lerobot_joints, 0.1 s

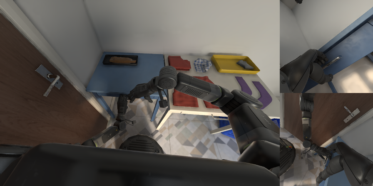R joints 62 30 -72 119 72 -67 -12, 330 24 903, 6 0 -100, -4 100 -1, 96, tips 15 -12 123, 21 105 125, 4 106 125, -13 106 122, -28 103 103. L joints 2 18 -44 69 -119 -56 142, 455 154 686, 90 0 -44, -44 0 -90, 47, tips 15 -16 125, 21 -79 126, 4 -77 125, -13 -78 121, -27 -81 110. Torso joints 296. Base. Head 5 55. Camera 81 7 1373, 54 5 -84, 9 -100 0
{"right_j1.pos": 62.1, "right_j2.pos": 29.7, "right_j3.pos": -71.6, "right_j4.pos": 118.6, "right_j5.pos": 72.0, "right_j6.pos": -67.4, "right_j7.pos": -11.7, "right_grip.pos": 100, "right_thumb_x.pos": 14.8, "right_thumb_y.pos": -12.4, "right_thumb_z.pos": 122.6, "right_index_x.pos": 21.0, "right_index_y.pos": 104.7, "right_index_z.pos": 124.6, "right_middle_x.pos": 4.0, "right_middle_y.pos": 106.5, "right_middle_z.pos": 125.3, "right_ring_x.pos": -12.7, "right_ring_y.pos": 106.5, "right_ring_z.pos": 121.9, "right_little_x.pos": -27.6, "right_little_y.pos": 103.2, "right_little_z.pos": 102.9, "left_j1.pos": 2.4, "left_j2.pos": 17.9, "left_j3.pos": -44.1, "left_j4.pos": 68.7, "left_j5.pos": -119.2, "left_j6.pos": -56.1, "left_j7.pos": 142.1, "left_grip.pos": 49, "left_thumb_x.pos": 14.7, "left_thumb_y.pos": -15.8, "left_thumb_z.pos": 124.7, "left_index_x.pos": 21.2, "left_index_y.pos": -79.3, "left_index_z.pos": 125.8, "left_middle_x.pos": 3.6, "left_middle_y.pos": -76.6, "left_middle_z.pos": 124.6, "left_ring_x.pos": -12.6, "left_ring_y.pos": -78.4, "left_ring_z.pos": 121.4, "left_little_x.pos": -27.4, "left_little_y.pos": -80.8, "left_little_z.pos": 109.6, "t1.pos": 296.0, "forward.pos": 0.0, "left.pos": 0.0, "turn_left.pos": 0.0, "pan.pos": 5.0, "tilt.pos": 54.9}

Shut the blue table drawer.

{"right_j1.pos": 62.0, "right_j2.pos": 29.8, "right_j3.pos": -71.6, "right_j4.pos": 118.6, "right_j5.pos": 71.9, "right_j6.pos": -67.3, "right_j7.pos": -11.7, "right_grip.pos": 100, "right_thumb_x.pos": 14.9, "right_thumb_y.pos": -12.6, "right_thumb_z.pos": 123.5, "right_index_x.pos": 21.0, "right_index_y.pos": 105.9, "right_index_z.pos": 123.9, "right_middle_x.pos": 4.1, "right_middle_y.pos": 106.7, "right_middle_z.pos": 125.2, "right_ring_x.pos": -12.6, "right_ring_y.pos": 106.4, "right_ring_z.pos": 122.0, "right_little_x.pos": -27.8, "right_little_y.pos": 104.6, "right_little_z.pos": 101.9, "left_j1.pos": -0.9, "left_j2.pos": 19.7, "left_j3.pos": -42.8, "left_j4.pos": 75.5, "left_j5.pos": -117.5, "left_j6.pos": -54.1, "left_j7.pos": 137.8, "left_grip.pos": 73, "left_thumb_x.pos": 14.7, "left_thumb_y.pos": -9.6, "left_thumb_z.pos": 124.6, "left_index_x.pos": 21.2, "left_index_y.pos": -84.0, "left_index_z.pos": 125.7, "left_middle_x.pos": 3.6, "left_middle_y.pos": -106.8, "left_middle_z.pos": 121.0, "left_ring_x.pos": -12.6, "left_ring_y.pos": -85.1, "left_ring_z.pos": 121.3, "left_little_x.pos": -27.4, "left_little_y.pos": -86.6, "left_little_z.pos": 109.5, "t1.pos": 296.5, "forward.pos": 0.1, "left.pos": 0.0, "turn_left.pos": 0.0, "pan.pos": 5.0, "tilt.pos": 54.8}
